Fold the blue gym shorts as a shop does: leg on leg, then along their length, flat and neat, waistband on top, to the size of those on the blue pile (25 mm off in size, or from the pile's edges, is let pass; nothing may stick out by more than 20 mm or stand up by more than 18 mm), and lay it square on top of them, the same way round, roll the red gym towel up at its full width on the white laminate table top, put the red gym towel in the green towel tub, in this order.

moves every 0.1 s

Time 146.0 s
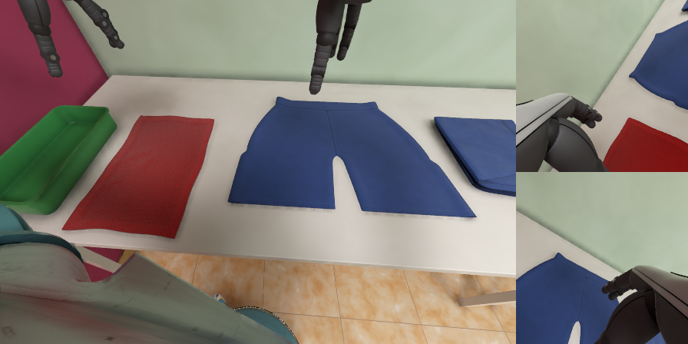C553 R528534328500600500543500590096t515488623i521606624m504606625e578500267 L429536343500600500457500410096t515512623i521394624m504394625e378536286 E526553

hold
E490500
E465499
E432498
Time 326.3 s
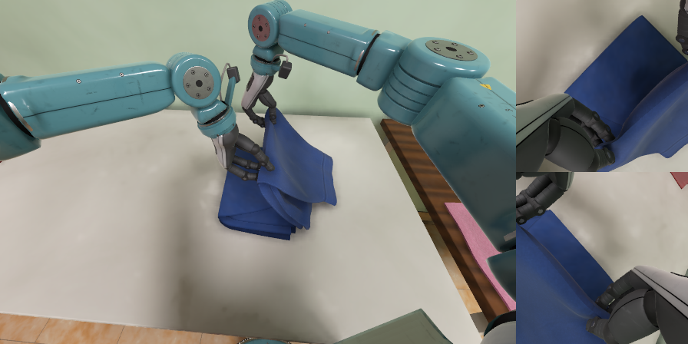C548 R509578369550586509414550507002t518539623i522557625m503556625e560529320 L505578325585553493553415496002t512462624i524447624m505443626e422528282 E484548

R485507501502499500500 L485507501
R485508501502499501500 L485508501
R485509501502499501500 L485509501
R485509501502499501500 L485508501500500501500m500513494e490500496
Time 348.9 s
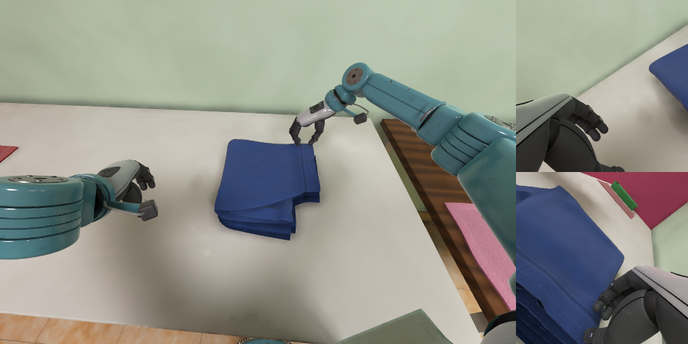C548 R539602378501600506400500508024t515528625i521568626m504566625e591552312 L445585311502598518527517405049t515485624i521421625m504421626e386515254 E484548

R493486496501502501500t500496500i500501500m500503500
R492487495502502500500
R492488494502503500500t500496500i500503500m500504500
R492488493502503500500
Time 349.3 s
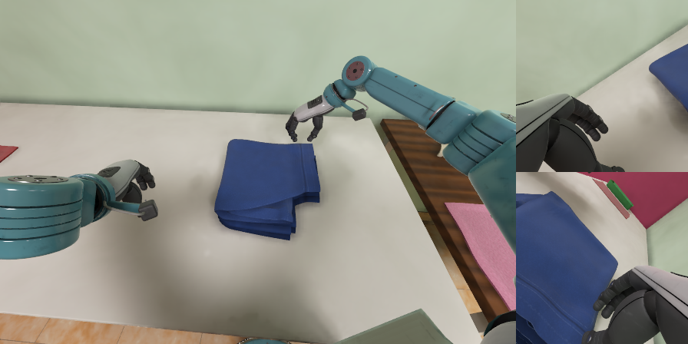C548 R536597376501600508401500512031t515524625i521570626m504570625e594550311 L445585311502598518527517405049t515485624i521421625m504421626e386515254 E484548

R491489493502503500500t500495500i500505500m500505500
R491491493502502500500
R494495496
hold
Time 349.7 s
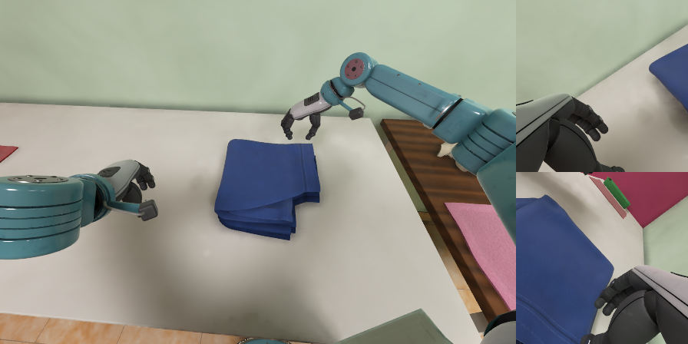C548 R533593374501599511401500514039t514520625i521574626m504574625e596549310 L445585311502598518527517405049t515485624i521421625m504421626e386515254 E484548

hold
R498498498500503501500t501500500 L499500503t500501500m500499500
R495496496500506501500t501499500i500501500m500501500 L497499506500501500500t500502500i500499500m500498500
R493494495499509501500t500498500i500502500m500502500 L496498510499502500500
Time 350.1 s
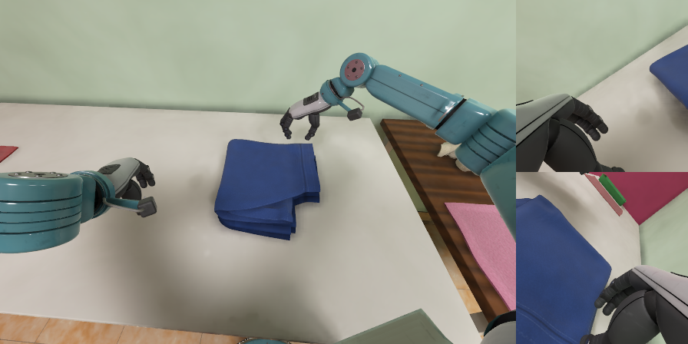C548 R531592373501599510402499520040t515519625i521574626m504575625e597549309 L444584312502598518526517405051t515486624i521421625m504420626e386515254 E484548

R489492494499512502500t500498500 L494498513499502500500t500502500i500498500m500498500
R485490492499515502500t500497500i500503500m500502500 L493498517499502499500
R483489491498517502500t500498500i500502500e504491499 L493498518499502499500t500502500i500498500m500498500
R481490491498518503500t500497500i500503500m500503500 L494498519498503499500
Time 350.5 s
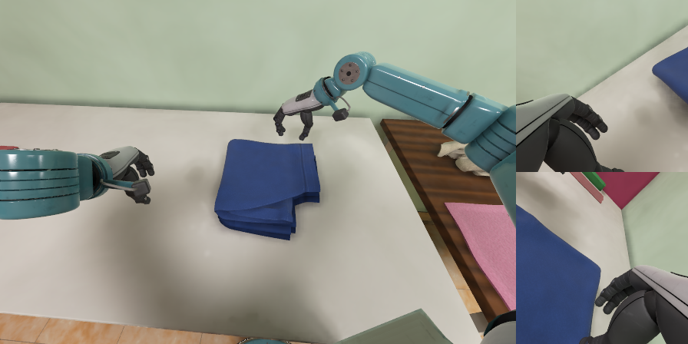C548 R525588369500600508409497542045t515517625i521577626m504577625e599547309 L441584319504599516523515404055t515488624i521419625m504418626e385516253 E484548

R480492491498518503500t500498500i500501500m500502500 L494499519498503500500t500502500i500498500m500498500
R479493491499518503500t500497500i500503500m500503500 L494499519499503500500e503498502
R477493491499518503500i500502500 L495499519499503499500t501502500i500498500m500498500e504497503
R477495491498518503500t500497500i500503500m500503500 L495499519499503499500
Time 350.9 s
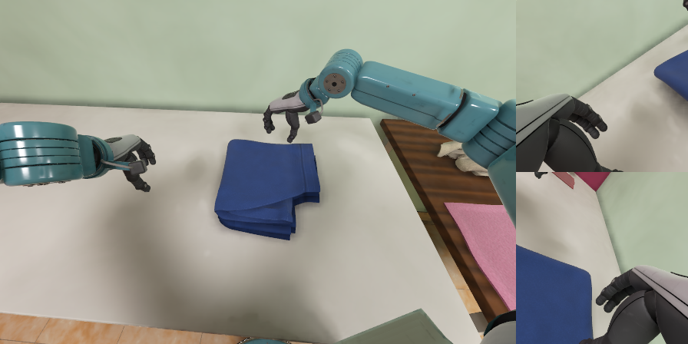C548 R516585366498600507423494564051t515514625i521580626m504580625e598545310 L439583328505599513519512403059t515490624i521417625m504416625e386515254 E484548

R477497491498518503500 L496500519499502500500t500502500i500498500m500498500
R475499491499518503500t500497500i500503500m500503500 L497500519499502500500
R474500491499518503500 L497500519499503499500t500502500i500498500m500498500
R473500492498518503500t500497500i500503500m500503500 L497501519499503499500
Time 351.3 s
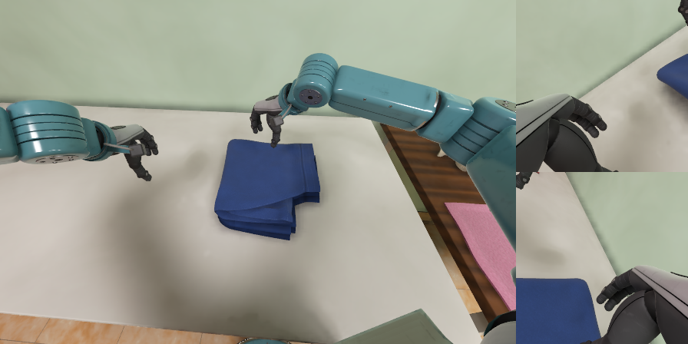C548 R505585362495600506443493582057t515511625i521583626m504583625e591546313 L438583336506599511515510402062t515492624i521415625m504414625e388515257 E484548

R471500492498518502500 L498502519499503499500t500502500i500498500m500498500
R470501491499517502500t501497500i500503500m500503500e468500511 L498502518499503500500e508499509
R469501491499517503500t501497500 L498502518499503500500t500502500i500498500m500498500
R468500492499518503500t500497500i500503500m500503500 L498502519499502500500t500502500
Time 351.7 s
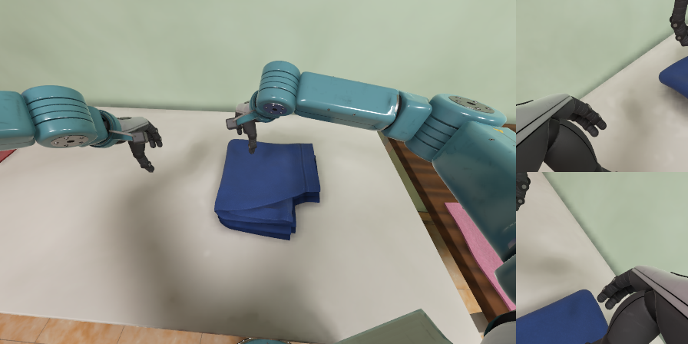C548 R492585358493600505466493594063t515508625i521586626m504586625e578547318 L437584343507599509511508401066t515493624i521413625m504412625e391515260 E484548

R467501492498518502500t500497500i500503500m500503500 L499503519498502499500t500502500i500498500m500498500
R468502493498516502500 L499503517499502499500
R472502494499514502500t500498500 L500503514499502500500
R479502495500510502500 L500502510500502500500t500501500
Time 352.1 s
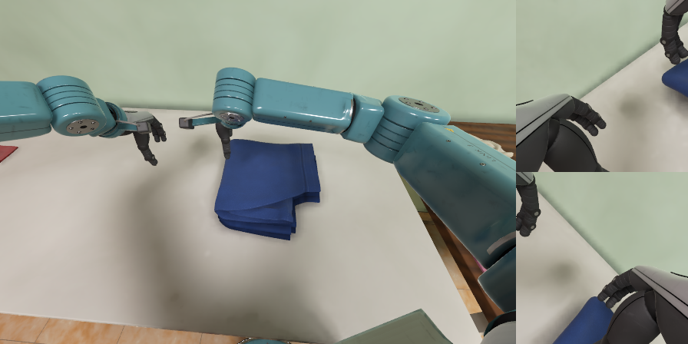C548 R480585355491600504488495599068t515505625i521589626m504589625e561548319 L437585350508600506508505400069t515495624i521411626m504411625e395517264 E484548

R486501496500507501500 L501502507
R493500498 L500501504
R497500500500501500500 L500500502500500500500
L500500500
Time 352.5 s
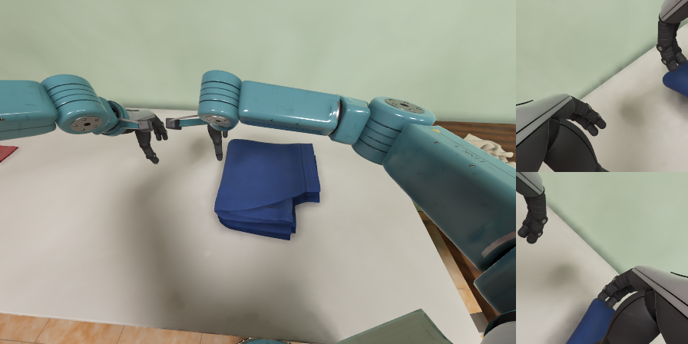C548 R477586354491599505493495600069t515505625i521589626m504589625e556549319 L437586351508599506508506400069t515495624i521411626m504411625e396518266 E484548

R500500500
hold
B501502500
B502507499
B503512499
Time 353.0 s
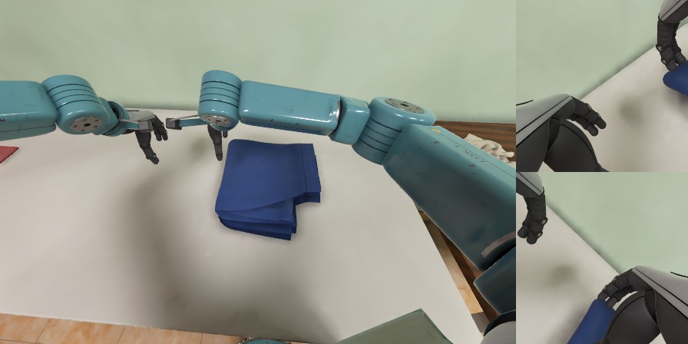C548 R477586354491599505493495600069t515505625i521589626m504589625e555549319 L437586351508599506508506400069t515495624i521411626m504411625e395518265 E484548

B505517498
B507522498
B508527497
B509532497
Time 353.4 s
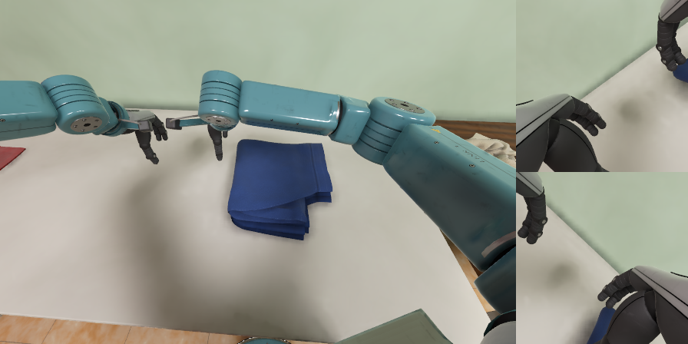C548 R477586354491599505493495600069t515505625i521589626m504589625e556549319 L437586351508599506508506400069t515495624i521411626m504411625e395518265 E484548

B511536496
B512540496
B513543496
B514547495
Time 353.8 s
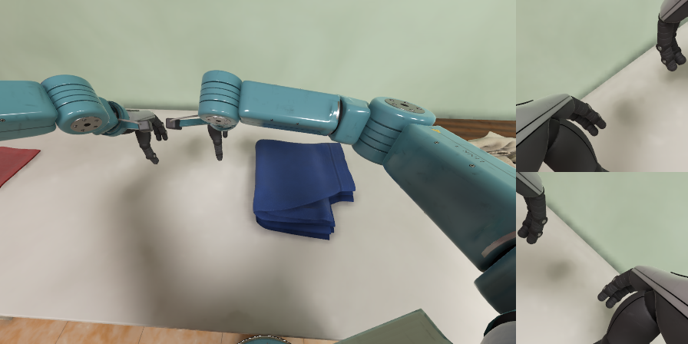C548 R477586354491599505493495600069t515505625i521589626m504589625e556549319 L437586351508599506508506400069t515495624i521411626m504411625e396518265 E484548

B515551495
B516555495
B517558494
B518560494
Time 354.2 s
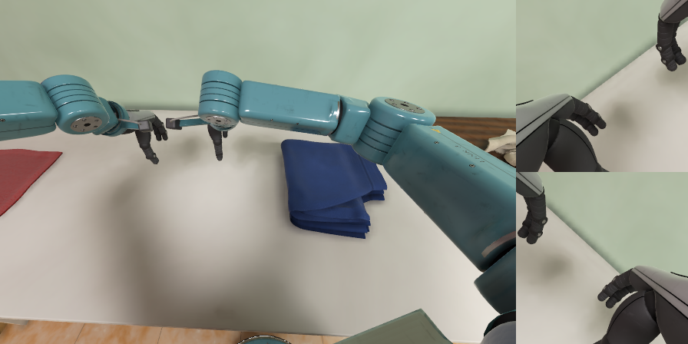C548 R477586354491599505493495600069t515505625i521589626m504589625e556549319 L437586351508599506508506400069t515495624i521411626m504411625e396518266 E484548

B519562494
B520565493
B520567493
B520568493
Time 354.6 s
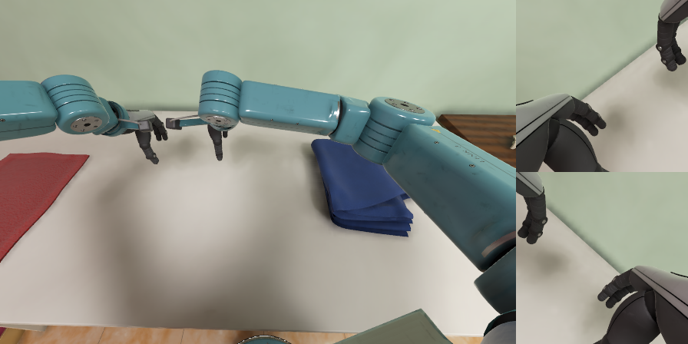C548 R477586354491599505493495600069t515505625i521589626m504589625e556549319 L437586351508599506508506400069t515495624i521411626m504411625e396518265 E484548

B521569493
B521570493
B521571493
B521571493
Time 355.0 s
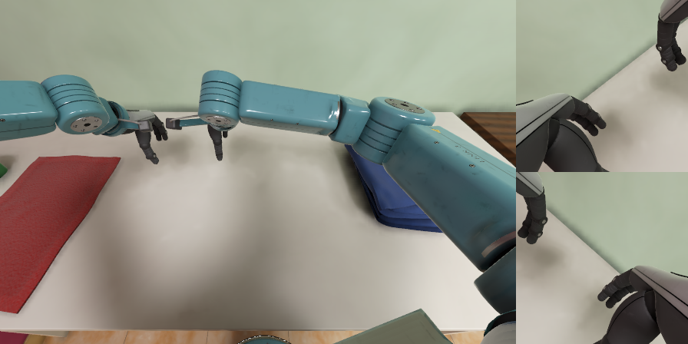C548 R477586354491599505493495600069t515505625i521589626m504589625e556549319 L437586351508599506508506400069t515495624i521411626m504411625e396518265 E484548

B521570493
B521569493
B521568493
B520567493
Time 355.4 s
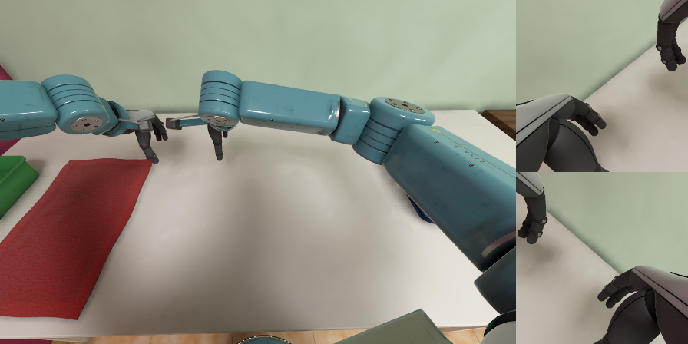C548 R477586354491599505493495600069t515505625i521589626m504589625e556549319 L437586351508599506508506400069t515495624i521411626m504411625e396518266 E484548

B520566494
B519564494
B518562494
B518559494
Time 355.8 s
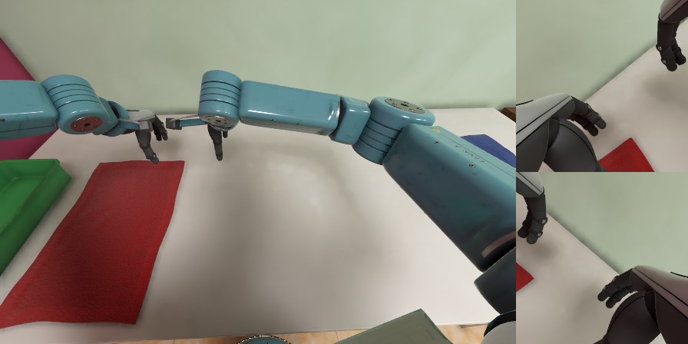C548 R477586354491599505493495600069t515505625i521589626m504589625e556549319 L437586351508599506508506400069t515495624i521411626m504411625e396518265 E484548

B517556494
B516552495
B514549495
B513545495
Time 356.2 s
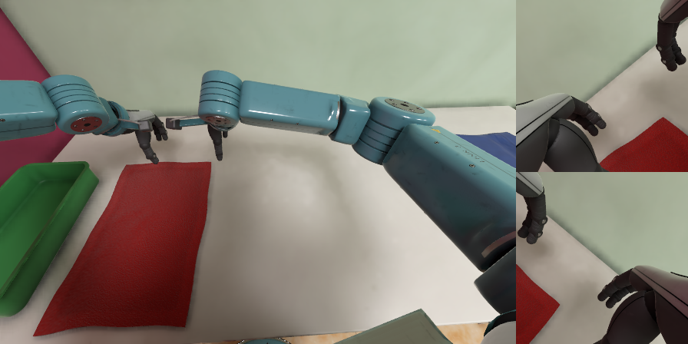C548 R477586354491599505493495600069t515505625i521589626m504589625e556549319 L437586351508599506508506400069t515495624i521411626m504411625e396518265 E484548

B512542496
B512538497
B510533497
B508528497
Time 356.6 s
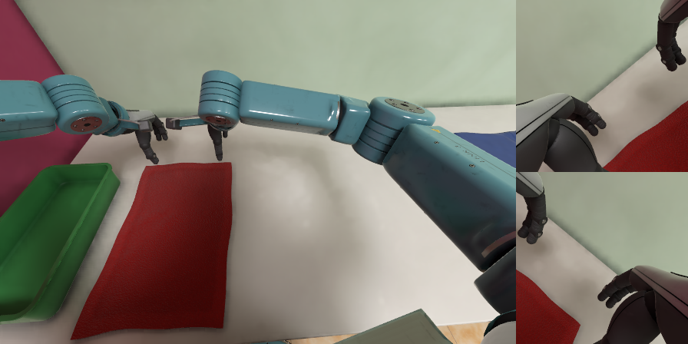C548 R477586354491599505493495600069t515505625i521589626m504589625e556549319 L437586351508599506508506400069t515495624i521411626m504411625e396518265 E484548

B507524497
B506519498
B504514499
B503509499
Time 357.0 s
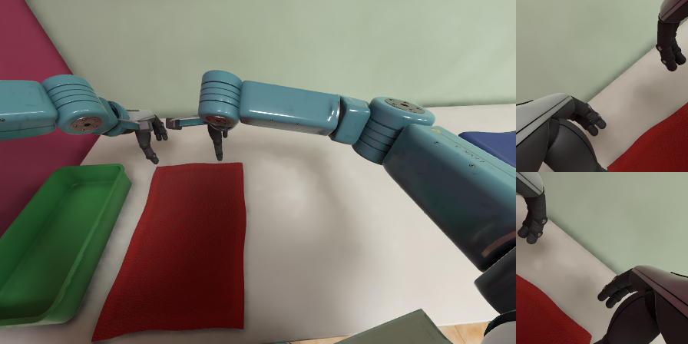C548 R477586354491599505493495600069t515505625i521589626m504589625e556549319 L437586351508599506508506400069t515495624i521411626m504411625e396518265 E484548

B501505499
hold
hold
hold
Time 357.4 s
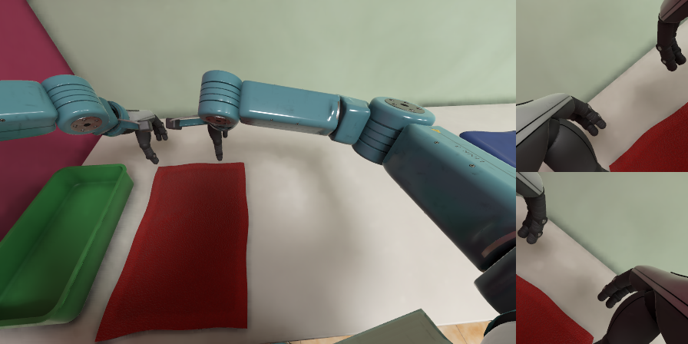C548 R477586354491599505493495600069t515505625i521589626m504589625e556549319 L437586351508599506508506400069t515495624i521411626m504411625e396518266 E484548

hold
hold
R500504501 L500504502
R500509503499500500500 L500509503499500500500
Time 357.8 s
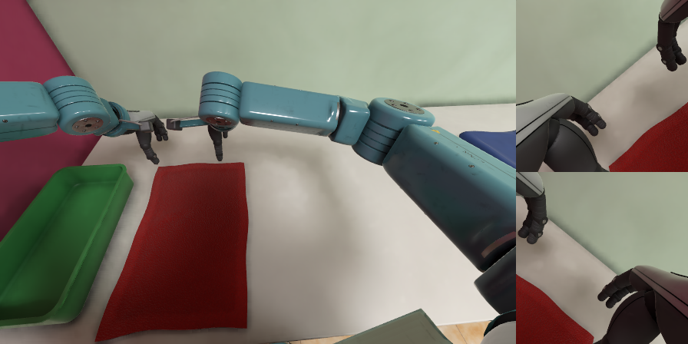C548 R477587355491599505493495600069t515505625i521589626m504589625e556549319 L437587352508599506508506400069t515495624i521411626m504411625e396518266 E484548

R499516506 L499516506
R498520507498500500500 L498520508498500500500
R498524507498500500500 L498523508498500500500
R499525508498500500500 L499524508498500500500
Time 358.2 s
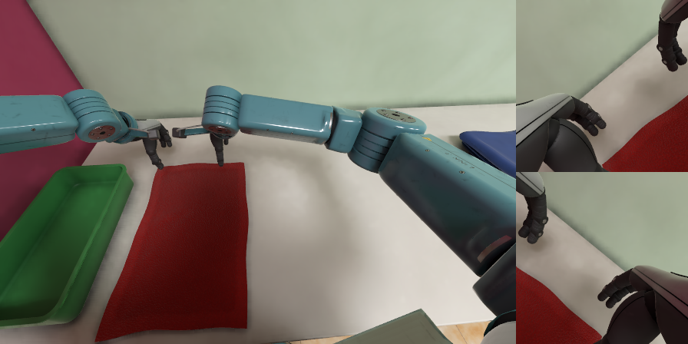C548 R476596357491600502493498600069t515505625i521589626m504589625e555553318 L436596355508600503508503400069t515495624i521411626m504411625e398523269 E484548

R500525508498500500500 L499524508498500500500
R499522507498500500500 L499523508498500500500e509512508
R499521505498499500500 L499521506498500499500e509511508
R499519504498500500500 L499519504498500499500
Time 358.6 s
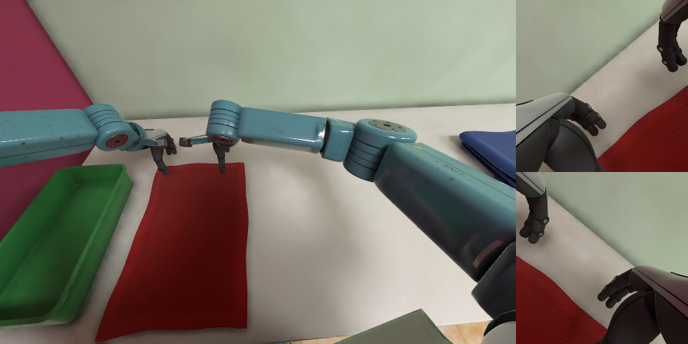C548 R476605360491600498492501600069t515505625i521589626m504589625e553557317 L436605358509600500508499400069t515495624i521411626m504411625e402529273 E484548

R500517503 L499517503
R500516502 L500516502
R500514501 L500514501
R500513501 L500512501
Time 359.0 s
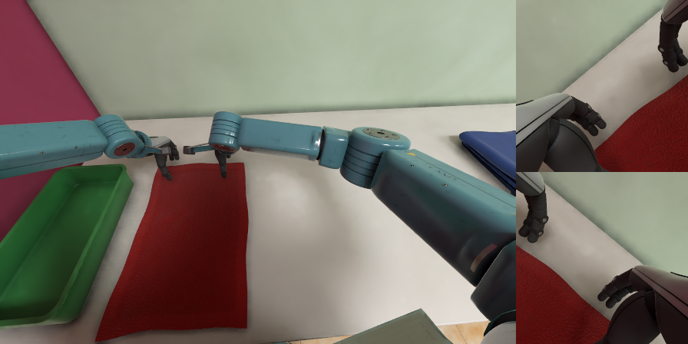C548 R476612361491600498493502600069t515505625i521589626m504589625e552560316 L435612358509600499508499400069t515495624i521411626m504411625e403534274 E484548

R500510501 L500511501
R500509500e499500500 L500509501
R500506500e500499501 L500506500
R500503500 L500504500
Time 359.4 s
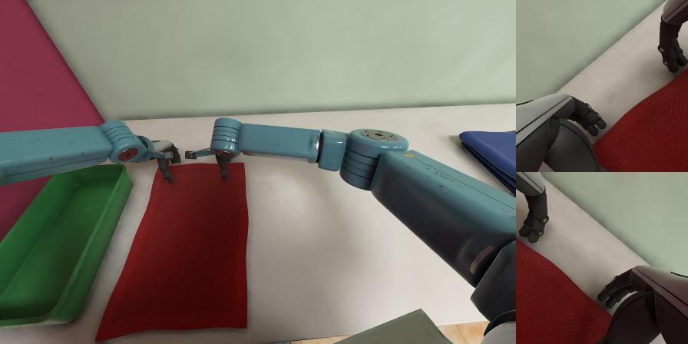C548 R476615361491600498493502600069t515505625i521589626m504589625e552561315 L436615359509600499508499400069t515495624i521411626m504411625e404536275 E484548

hold
R500500500
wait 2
R500501500 L500501500
R500502500 L500502500
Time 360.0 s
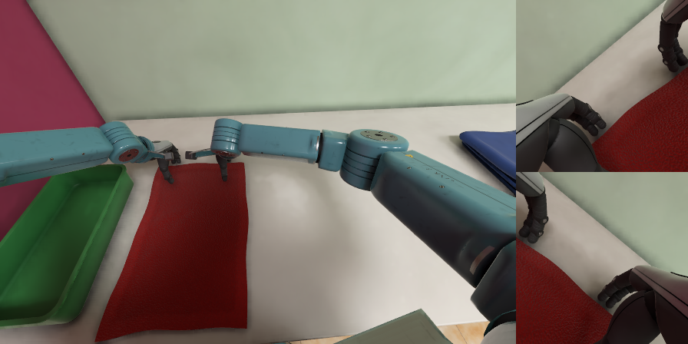C548 R476615361491600498493502600069t515505625i521589626m504589625e552561315 L436615359509600499508499400069t515495624i521411626m504411625e404537275 E484548

R500503500 L500503500
R500503500 L500503500
R499503500 L501503500
R499503500 L501504499
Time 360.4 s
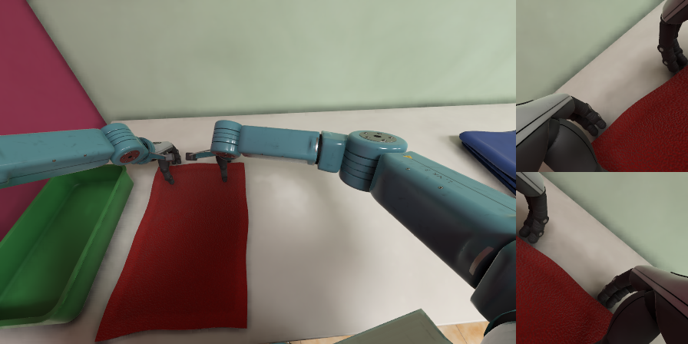C548 R475616361491600498493501600069t515505625i521589626m504589625e552562315 L436616359509600500508499400070t515496624i521411626m504411625e404537275 E484548

R500504500 L500504499499500500500
Rm501501500 Lm501500500
L500504500m501500500
Rt500499500
hold
Rm500502501
hold
Lm501499501
hold
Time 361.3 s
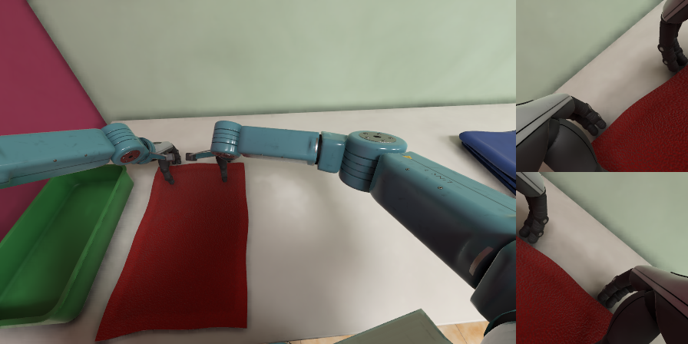C548 R476616361491600498493501600069t515504625i521589626m504589625e552562315 L435616359509600499508499400070t515496624i521411626m504411625e405537275 E484548

R500503499i500502500m500500501 L501504499t500497500i500501500m500501501
Rt500506500i500498500m500498500 L501503498t500493500i499504500m500502500
R500503498t501515500i499492500m500494500 L501503497t501485500i499509500m500505500
R500503497t501526498i499484499m500490499 L500503497t501475498i499515499m500510499
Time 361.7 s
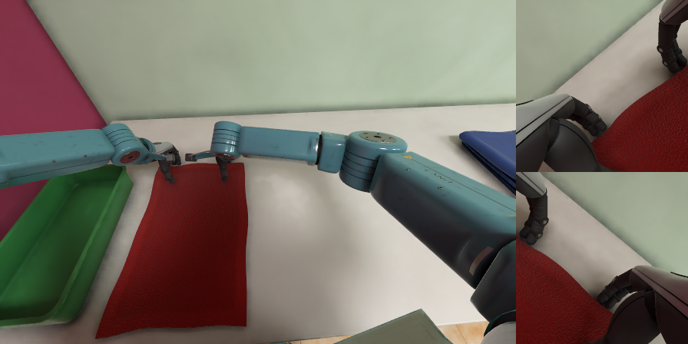C548 R475616361491600498493501600058t515512625i521584626m504586625e552562315 L436616358509600499508499400057t515487624i521418626m504413625e404537275 E484548

R501502497t502527496i499483498m500488499 L500503497t502466493i500522497m500515498
R501502498t502527493i500481496m500485498 L499503497t502476494m500513498
R500502498t501515496i500489498m500491499 L499502498t501489497i500508498m500507499
R500501498t499496501i500502500m500499500 L500500497t499509503i500494501m500499501
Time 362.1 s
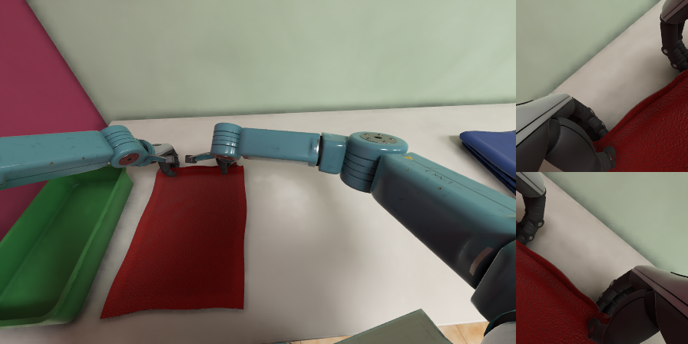C548 R476617359491600498493502600014t517539620i521565623m504571623e552562315 L436617357509600499508498400015t517461620i521435623m504427623e404537274 E484548

R500500497t498480504i500512502m500506501 L500500497t498520505i500488502m500495502
Rt498477504i501513502m500508502 L500500498t498523504i500487502m500494502
R500501498t499482503i501506502m500503502 L500501498t499517502i500494501m500497502
R501501498t499488501i500502500m500501501 L500502497t499512501
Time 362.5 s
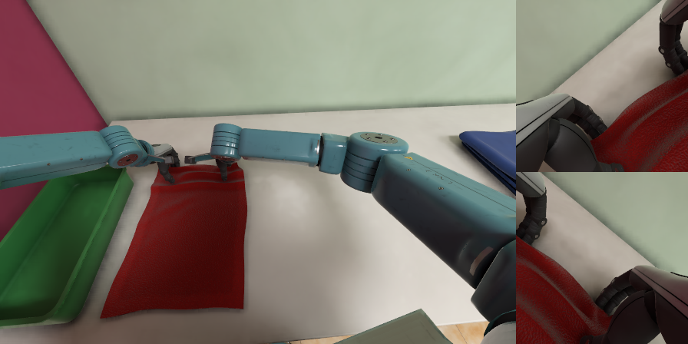C548 R476616359491600498493501600044t515518624i521578625m504577625e553562315 L436616356509600499508498400044t515482624i521423625m504422625e403537274 E484548

R501502497t500494501i500498500m500498501 L500503497t500505501i500502500m500503501
R500503497t500498501m500497500 L500503497t500499500i501500500m500501500
R500503497t500502500i500499500m500499500 L500503497t501486498i500505499m500503499
R500503497t501515498i500493499m500497499 L500503497t502474495i500512498m500506498
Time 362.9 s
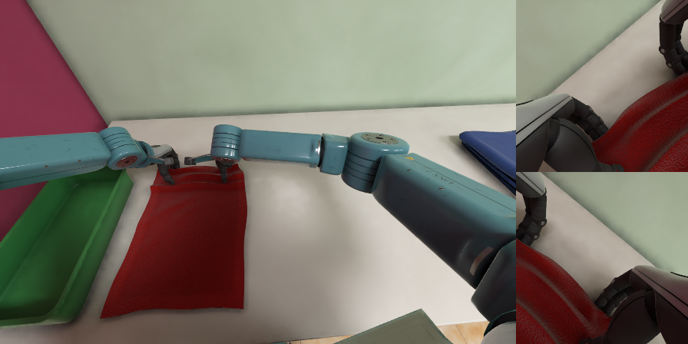C548 R476616358491600498493501600045t515515625i521576625m504576625e553563315 L436616355509600499508498400039t515479624i521426625m504424625e402536274 E484548

R500502497t502527494i499485497m500492498 L500503497t503466490i499519496m500510497
R501502498t503535490i499479495m500488497 L500502498t503472491i499518496m500511498
R501502499t502526491i499483495m500489497 L500501498t501487496i500510498m500508499
Rt501510497i500491498m500492499 Lt500497500i500505499m500503500
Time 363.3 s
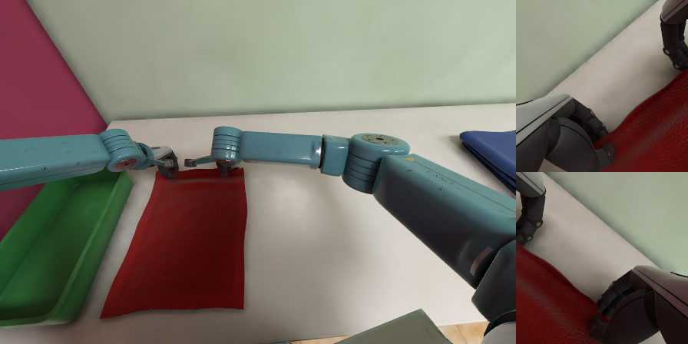C548 R476617357491600498493502600008t517541620i520561623m504566623e554563315 L436617354509600499508498400007t517458620i521437623m504435623e401536273 E484548

Rt500502500i500496500m500496500 Lt499501501i500503500m500501501
Rt500499502i501498501m500498501 Lt499503502i500502500
R500500500t499498502 Lt499505502i500501500m500500501
Rt499497502i500499500 Lt499505502i500500501
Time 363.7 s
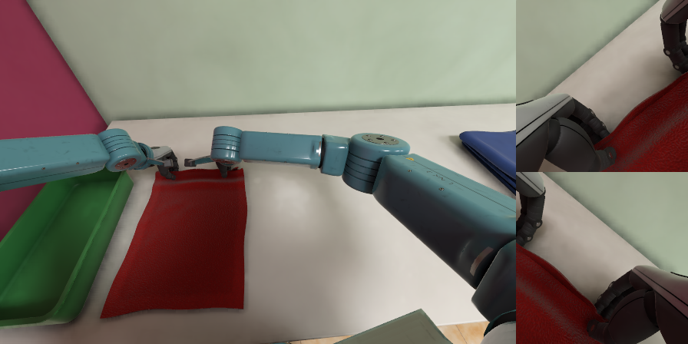C548 R476616357491600498493501600010t517538622i521561624m504564624e554563315 L436617354509600499508498400011t516461621i521437624m504435624e401536273 E484548

Rt499497501i500499500 Lt499505502i500499501m500499501
Rt499496501m500498500 Lt499505502
Rt499496501i500500501 Li500499500
Rt499496501i500501500m500499500 L500502500t500504501
Ri500501500
Rt499497501m500500501
Rt500504499i500496499m500498500 Lt500496499i500504499m500502500
Rt501515495i499488496m501494498 Lt501485495i500511497m500506498
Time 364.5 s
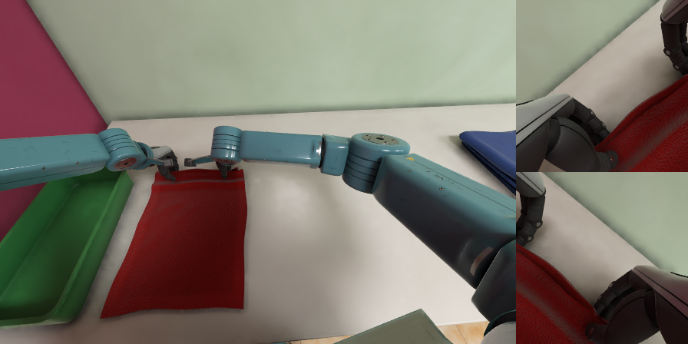C548 R476616357491600498493502600013t516534623i521562625m504563625e554563315 L436616354509600499508498400015t516465623i521436625m504434625e401536273 E484548

Rt503526489i499482493m501490496 Lt503475490i500518494m500509497
Rt503526488i499483493m500490496 Lt503475489i499517494m500509497
Li499516494
Rt503525488i500483493 Lt503476488i499517493m500507497
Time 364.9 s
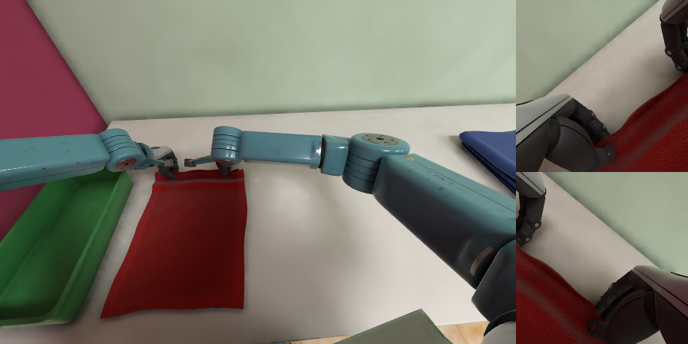C548 R476616357491600498493502600005t516539622i520558624m504560624e554563315 L436617354509600499508498400004t516459622i521440624m504440623e401536273 E484548

Rt503525488m501491497 Lt503476488i499518493m500508497
Rt503526488i499482493
Rm501490496 Lt503475488
Ri498482493 Li500519492m501508497
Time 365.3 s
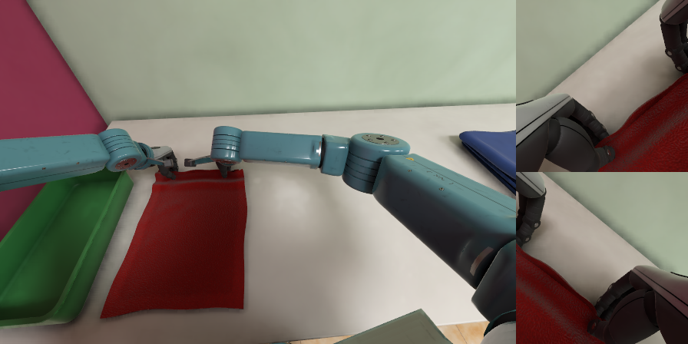C548 R476616357491600498493502600005t516538623i520557624m504559624e554563315 L436617354509600499508498400004t515459622i519440624m503440624e401536273 E484548

Rt503528487i499481492m500490496
Rm500490496
Ri501481492m500490496 Li501520492m501509497
hold
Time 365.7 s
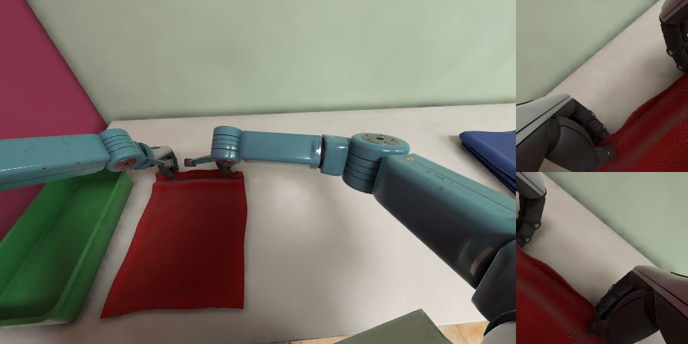C548 R476616357491600498493502600004t518538623i523556624m504558624e554563315 L436617354509600499508498400003t516459622i521441624m504441624e401536273 E484548

Rt503529486m501490496 L499501501501500500500t503474487
R499501501502499500500 L500501501503500500500m500509496
R499500502505499500500t499531485m500489495 L500500501505500501500t502473487
R500499502507500500500m500489495 L499499502507500501500
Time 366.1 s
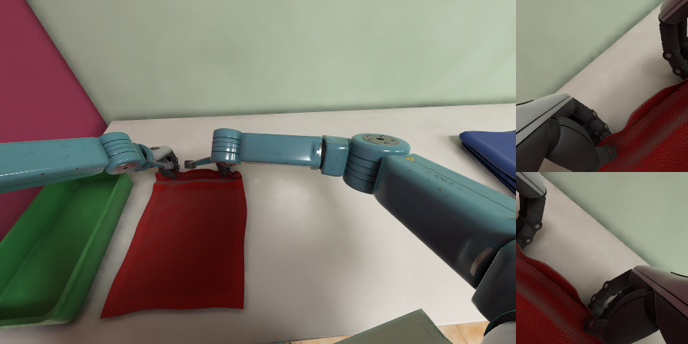C548 R476616357491600502492497600004t520537624i529555624m504557625e554563315 L436616355508600504507503400003t517459622i523441625m504441624e401537272 E484548

R500499502509500500500 L499498503508500501500
R499498502510500501500 L499497502510500501500
R499497502511500501500 L500497502512500501500m500510496
R500496501512500501500 L500497501512500501500i497521491
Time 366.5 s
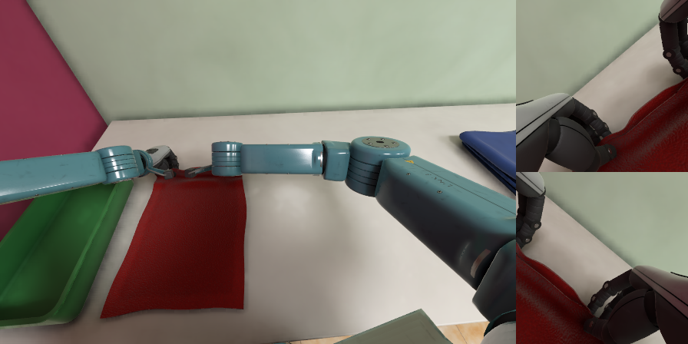C548 R476615359490598517493482598004t520537624i529555624m504558625e555564315 L436615356507598519507518402003t518458622i523440625m504441625e397540269 E484548

R500496500512499501500 L500496501512500501500
R500497500512499501500 L500496500512500500500t501473486
R500498500512500501500 L499498500512500500500e493515491
R500499499511500501500 L500499499512500501500
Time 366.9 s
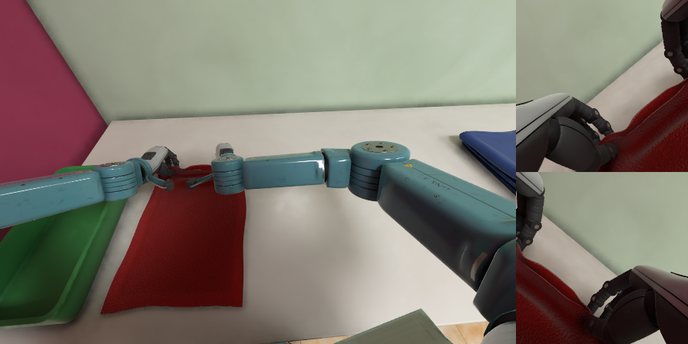C548 R476613359489593534492465593004t520538623i529555625m504558625e556566314 L435614357506593535507535407002t520458622i527441625m504442625e393547265 E484548

R500500498511500501500e499503498 L501500498511500501500
R500501496512500500500 L500501497511500501500
R500501496512500500500 L500501496511500501500
R500502495510500501500 L500502495510500501500
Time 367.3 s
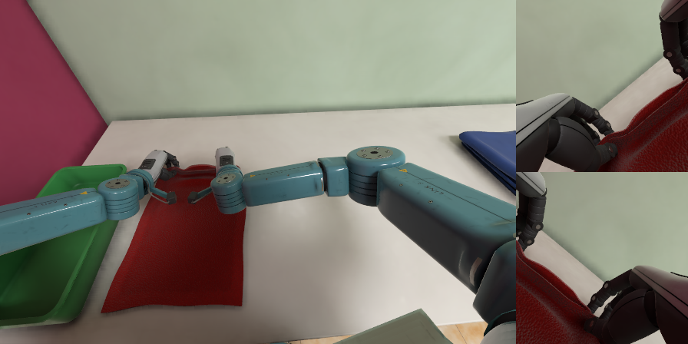C548 R476614358488587549493450587004t520538623i529555625m504558626e556569313 L436614356504587549507549413002t520458622i527440625m504442625e391555260 E484548

R500502496508500501500 L500501495509500501500
R500501496506500500500m500488494 L500501496507500500500
R500501497
Rt500531485
